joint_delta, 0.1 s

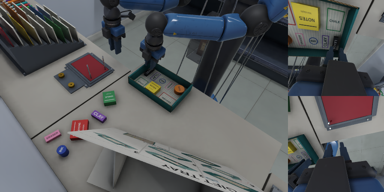R joints 24 -4 108 0 -104 -17, 380 -350 887, 0 0 -100, -13 -99 0, 26. L joints -52 18 74 12 -91 50, 330 -187 858, -15 -14 -98, -5 -99 15, 19. Torso joints 771. Base. Camera 818 134 1384, -50 -35 -79, -62 79 4

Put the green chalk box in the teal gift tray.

R417497504499499638540 L514457597490453494500 B500500500
